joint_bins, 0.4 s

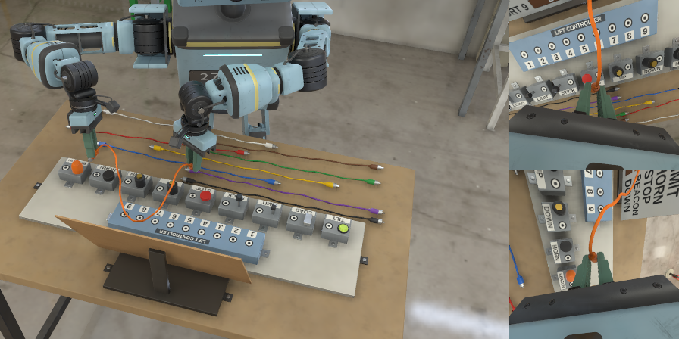R joints 138 84 -100 126 89 -83 -40, 432 -389 188, 34 5 -94, 93 -14 33, 13. L joints 132 -7 -98 68 109 -84 27, 493 -119 191, 4 -6 -100, -73 -69 1, 13. Torso joints 425. Base. Camera 1554 -79 1234, -70 8 -71, 7 100 4

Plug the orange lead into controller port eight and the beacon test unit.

128 128 128 128 128 128 128 0 128 128 128 128 128 128 128 0 128 117 108 120
